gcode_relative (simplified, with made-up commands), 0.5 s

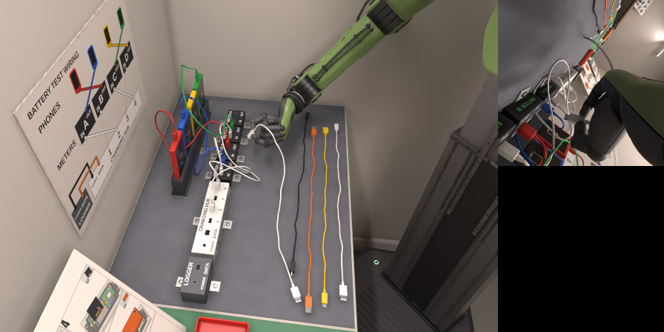R 333 -443 98, 94 -33 -4, 32 94 -14, 2, tips 18 34 106, 18 57 109, 6 45 63, -10 43 56. Base. Camera 778 227 824, -38 -57 -73, -83 55 0

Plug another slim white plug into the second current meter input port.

G91 G1 X25.1 Y6.4 Z-19.8 A20.1 B15.0 C-7.1 S0.0
M100 (thumb) -0.1 -0.3 0.2
M100 (index) 0.0 1.0 0.0
M100 (middle) 0.0 0.0 1.1
M100 (ring) 0.0 0.0 1.0
